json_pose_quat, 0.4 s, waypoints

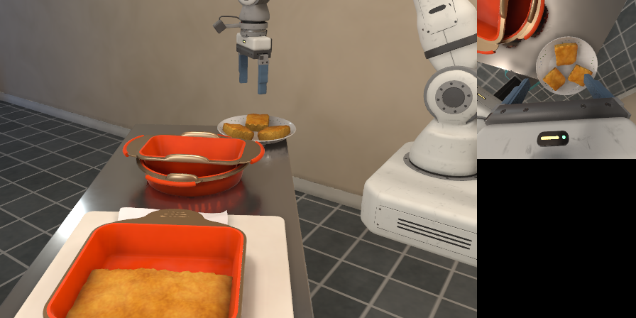R 539 23 159, 0 0 -100, 84 -55 -1, 110. Camera -101 999 454, 53 -75 -40, -82 -58 1
{"arm": {"position": [0.539, 0.023, 0.159], "rotation": [0.003, -0.879, -0.476, 0.001], "gripper": 0.110}}

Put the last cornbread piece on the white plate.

{"done": true}
